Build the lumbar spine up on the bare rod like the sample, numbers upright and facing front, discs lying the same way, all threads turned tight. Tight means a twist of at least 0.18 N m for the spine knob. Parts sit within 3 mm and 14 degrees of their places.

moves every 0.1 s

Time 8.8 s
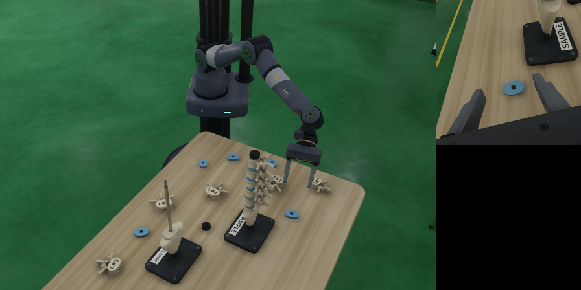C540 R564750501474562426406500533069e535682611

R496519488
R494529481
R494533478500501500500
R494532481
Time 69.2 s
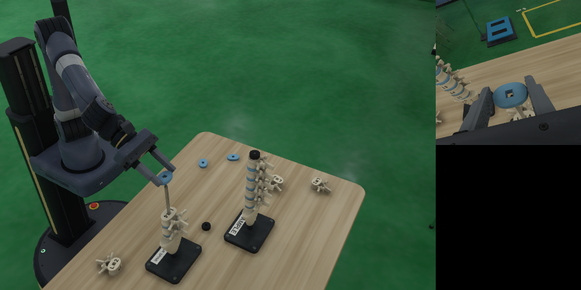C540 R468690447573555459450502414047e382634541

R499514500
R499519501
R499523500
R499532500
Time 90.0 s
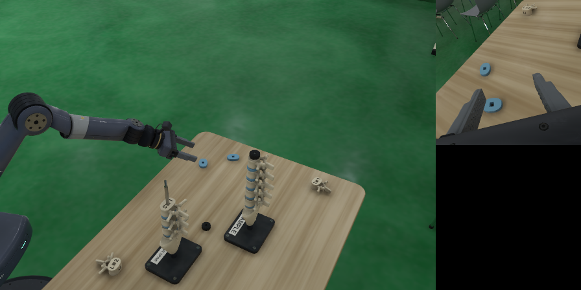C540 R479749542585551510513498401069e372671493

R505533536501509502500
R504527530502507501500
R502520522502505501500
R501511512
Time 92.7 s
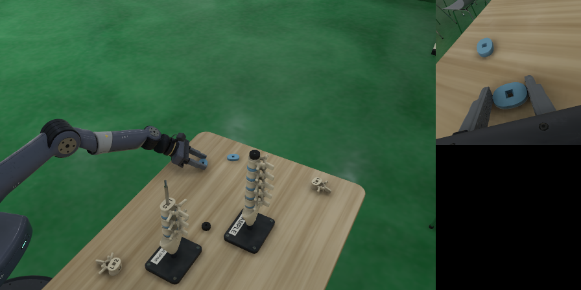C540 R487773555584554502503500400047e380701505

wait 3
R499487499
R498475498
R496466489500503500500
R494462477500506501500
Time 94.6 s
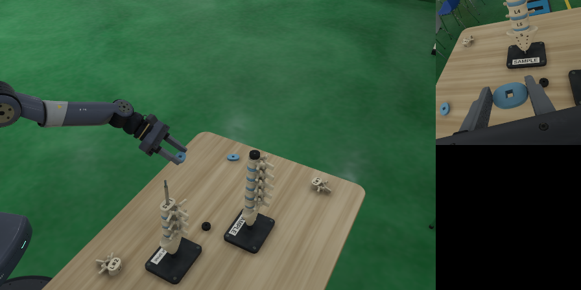C540 R472721503580556477472500404047e359651476

R485469457499507500500
R485470458499506500500
R485470458500506500500
R484471458500507499500
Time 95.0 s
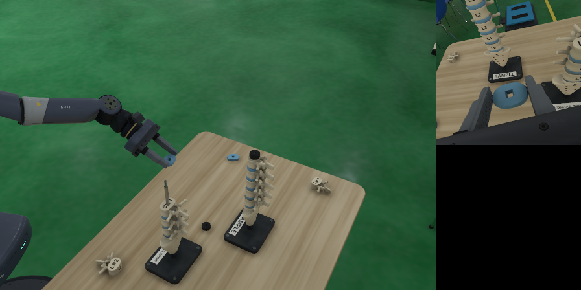C540 R466708485577556469463499407047e350643467

R484470457500507499500
R484470458500506499500
R484470458500505499500
R485471460499505499500
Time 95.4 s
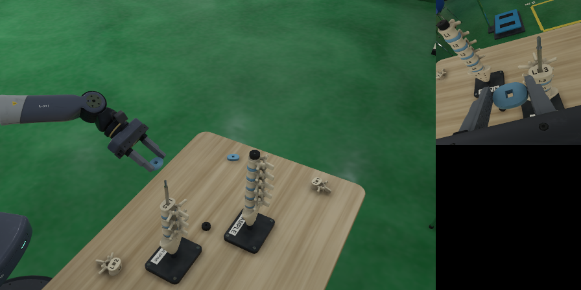C540 R459695467575554462455500411047e339637459

R487475465499505499500
R490482474500504499500
R495490486
R498496495500501500500
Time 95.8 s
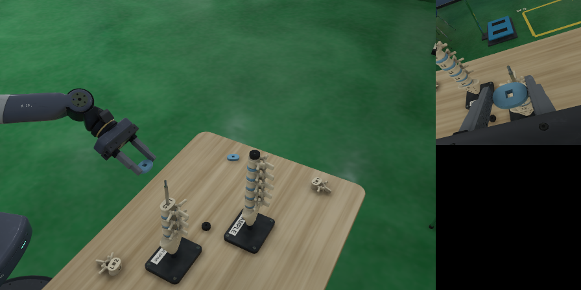C540 R455687455573553458450500413047e333635455

hold
hold
hold
hold
R499501500
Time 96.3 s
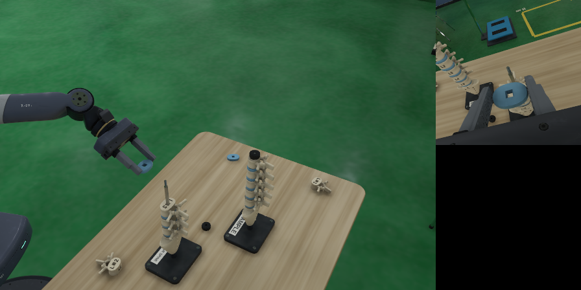C540 R455687455573553458450500413047e333635455

hold
hold
hold
R510500493
R521500486
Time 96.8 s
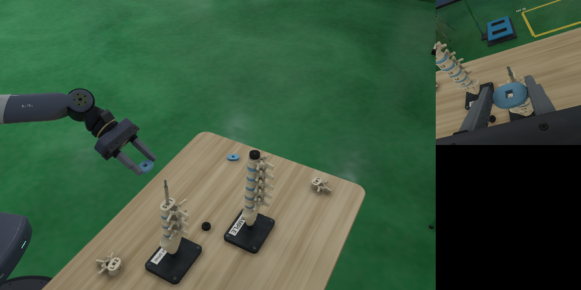C540 R457687455573553458450500413047e335636455

R528500481
R528500481
R520504486
R509508493
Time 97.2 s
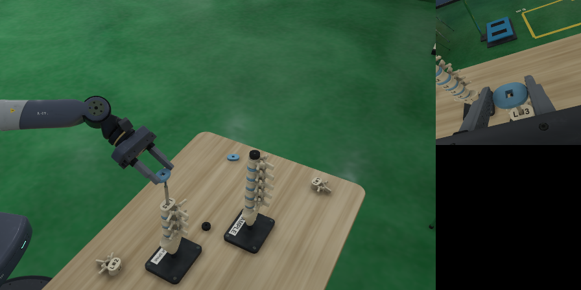C540 R468689447573554458450500413047e344638455

R502512497
R499514499
R499519500
R499524500
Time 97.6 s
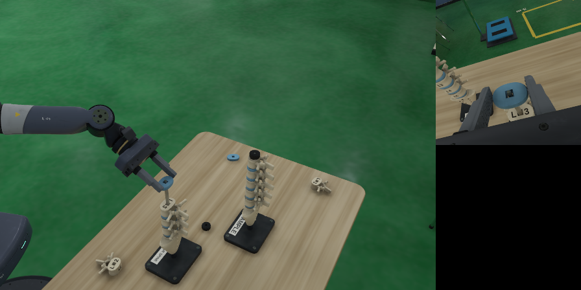C540 R469695447573553458450500413047e346639455

R499532499
R499537499
R499531500
R499521500
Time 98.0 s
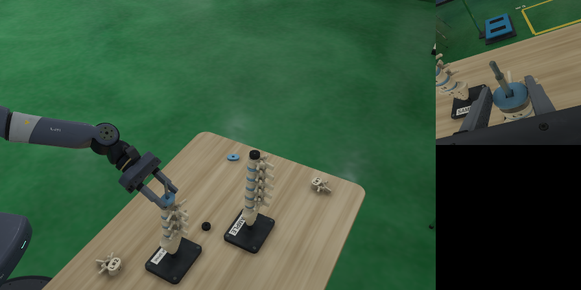C540 R469710447573553458450500413047e350641456

R498509500
R499502499
R499500499
hold
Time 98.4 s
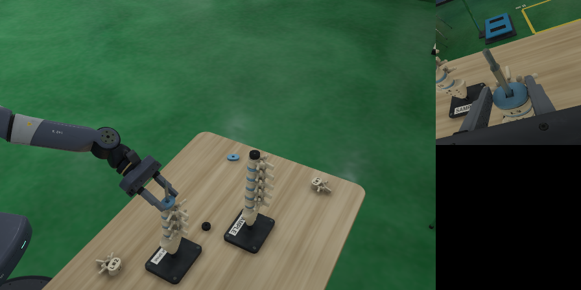C540 R469712447573553458450500413047e351642456

R499500499500500500514
hold
hold
hold
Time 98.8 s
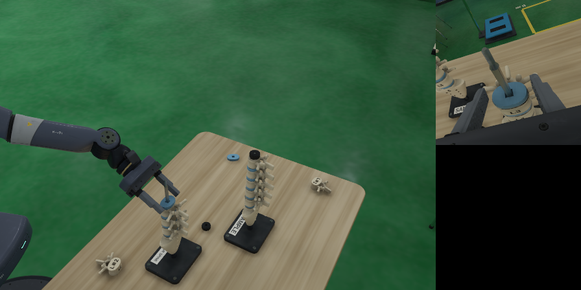C540 R469712447573554458450500413061e351642456

hold
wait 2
R490493505
R482487510
R479489510500497501500
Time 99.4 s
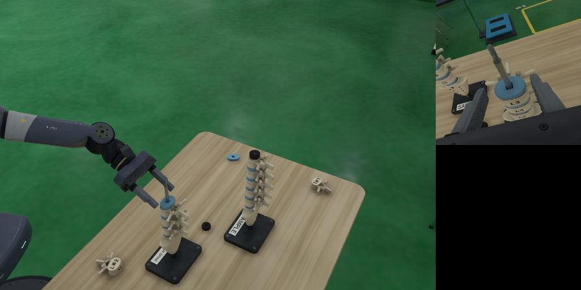C540 R464709450574553458451500413061e347640456

R482496506500494502500
R486505502500489501500
R488512499500484501500
R489515497499483501500
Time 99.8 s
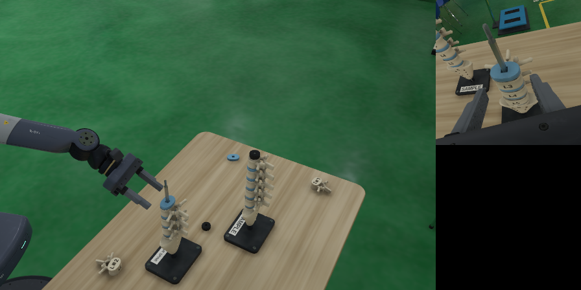C540 R458712451579555473468499405061e340637454

R489515497499483501540
R488515498500482500500
R486515498500482500500
R485516498499482500500
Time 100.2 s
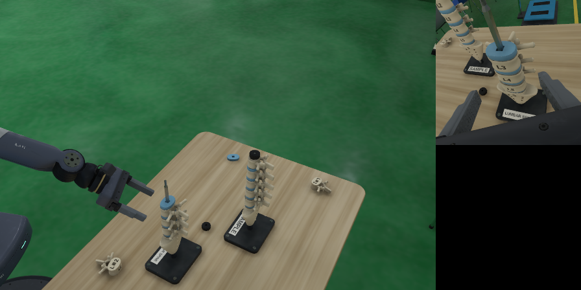C540 R452719450583555494494498400088e335636450

R485517497499482500500
R484519497500482501500
R484520496499482502500
R484521495499482503500
